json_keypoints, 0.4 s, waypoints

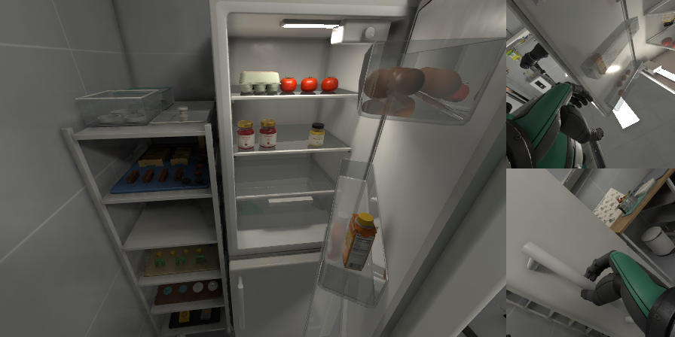R 229 -306 1040, 54 84 -1, 84 -54 0, 20, tips 14 25 126, 23 57 124, 6 62 125, -10 42 58, -22 41 52. L 246 77 1142, 19 -15 97, -15 97 18, 60, tips 15 -9 125, 21 -84 125, 4 -84 125, -12 -85 122, -26 -83 111. Base. Head 0 28. Camera 89 1 1534, 88 0 -47, 0 -100 0
{"right": {"points": [164.6, -407.1, 1041.5, 212.5, -295.3, 1040.2, 246.2, -316.9, 1040.1], "thumb": [14.0, 24.6, 125.8], "index": [23.4, 57.3, 124.0], "middle": [6.1, 62.0, 124.5], "ring": [-9.7, 41.5, 57.5], "little": [-21.8, 41.1, 52.1]}, "left": {"points": [223.5, 95.0, 1025.9, 240.6, 115.7, 1149.5, 252.2, 37.9, 1135.1], "thumb": [15.2, -9.3, 124.5], "index": [21.0, -84.3, 125.3], "middle": [4.1, -84.1, 124.9], "ring": [-12.4, -85.1, 121.6], "little": [-26.4, -83.4, 110.7]}, "base": [0.0, 0.0, 0.000], "head": [-0.001, 0.488]}

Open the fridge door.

{"right": {"points": [153.3, -506.2, 1040.6, 210.3, -399.7, 1039.7, 232.1, -414.7, 1039.8], "thumb": [16.4, 39.9, 122.6], "index": [23.4, 60.5, 125.5], "middle": [6.1, 60.7, 125.5], "ring": [-9.6, 40.3, 64.6], "little": [-20.8, 39.1, 58.2]}, "left": {"points": [225.0, 94.3, 1025.6, 242.3, 115.2, 1149.3, 254.0, 36.8, 1134.6], "thumb": [15.3, -9.1, 124.5], "index": [20.9, -84.9, 125.6], "middle": [4.1, -84.0, 124.8], "ring": [-12.4, -84.7, 121.6], "little": [-27.2, -86.9, 109.3]}, "base": [0.1, 0.0, 0.000]}
